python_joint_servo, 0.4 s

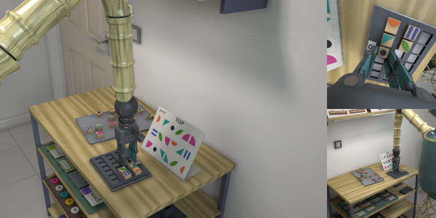R joints 130 20 -19 124 -136 3 54, 513 -454 44, 1 0 -100, -83 56 -1, 30. Torso joints 702. Base. Camera -412 -933 825, 83 30 -47, 36 -93 4
arm.servo_j([2.264, 0.347, -0.324, 2.167, -2.380, 0.055, 0.935])
arm.gripper.move(0.030)
torso.move(0.702)
base.move(0.000, 0.000, 0.000)

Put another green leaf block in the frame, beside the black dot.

arm.servo_j([2.296, 0.304, -0.348, 2.180, -2.365, 0.096, 0.937])
